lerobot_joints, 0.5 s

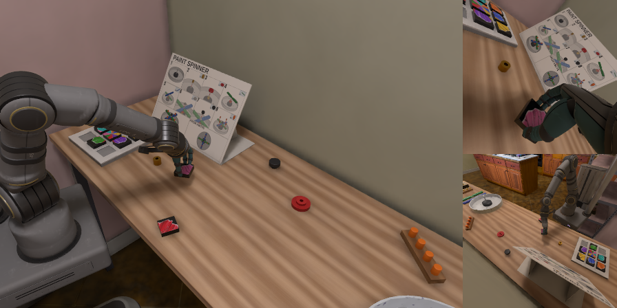R joints 69 17 66 124 28 26 -76, 453 35 907, 3 -2 -100, 72 70 1, 44, tips 13 10 104, 18 66 105, 4 67 105. Torso joints 498. Base. Camera 139 -712 1556, 44 67 -60, 85 -53 2
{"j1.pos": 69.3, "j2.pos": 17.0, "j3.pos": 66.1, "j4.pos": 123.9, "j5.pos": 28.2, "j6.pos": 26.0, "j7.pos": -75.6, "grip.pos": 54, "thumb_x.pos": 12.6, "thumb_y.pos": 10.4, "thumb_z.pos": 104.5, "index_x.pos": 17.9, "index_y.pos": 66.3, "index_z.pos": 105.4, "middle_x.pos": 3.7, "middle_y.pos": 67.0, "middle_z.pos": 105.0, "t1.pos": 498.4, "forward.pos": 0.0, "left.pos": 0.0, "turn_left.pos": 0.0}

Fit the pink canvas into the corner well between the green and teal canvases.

{"j1.pos": 48.8, "j2.pos": 17.7, "j3.pos": 68.0, "j4.pos": 123.7, "j5.pos": 23.0, "j6.pos": 24.3, "j7.pos": -70.3, "grip.pos": 36, "thumb_x.pos": 13.6, "thumb_y.pos": 26.4, "thumb_z.pos": 102.4, "index_x.pos": 17.6, "index_y.pos": 55.8, "index_z.pos": 103.7, "middle_x.pos": 3.6, "middle_y.pos": 61.7, "middle_z.pos": 104.1, "t1.pos": 498.4, "forward.pos": 0.0, "left.pos": 0.0, "turn_left.pos": 0.0}
